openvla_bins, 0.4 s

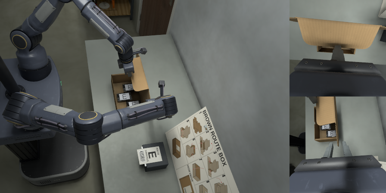R 40 27 1109, -23 -4 97, 97 -12 22, 30. L -79 -117 1193, 6 51 86, 21 83 -51, 0. Base. Camera 1177, 12 -54 -84

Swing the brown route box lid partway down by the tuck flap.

128 128 128 128 128 128 68 142 99 89 129 130 129 70 128 128 128
